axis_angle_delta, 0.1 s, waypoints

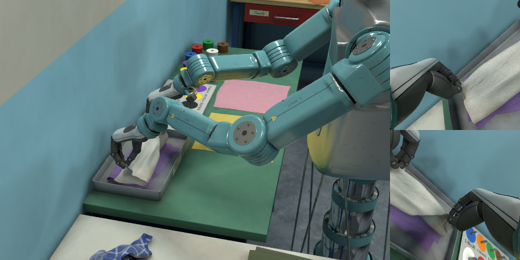R 589 -92 88, 10 -1 -100, 99 -5 10, 0, tips 18 40 122, 21 55 123, 4 46 125. L 634 103 67, 11 0 -99, -99 6 -11, 0, tips 17 -41 123, 21 -54 125, 5 -47 125. Base. Camera 229 1361 917, 15 -86 -49, -98 -18 2

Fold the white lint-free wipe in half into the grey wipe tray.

right position: -0.2 0.0 -1.3; rotation: -0.08 1.00 -0.04 0.9; thumb: -0.1 0.7 -0.3; index: 0.0 -0.3 -0.1; middle: 0.1 -0.5 -0.3
left position: -0.4 0.1 -0.9; rotation: 0.28 0.96 -0.08 0.3; thumb: 0.1 -1.7 -0.7; index: -0.1 1.4 -0.6; middle: 0.0 0.6 -0.4
base: 0.0 0.1 0.0
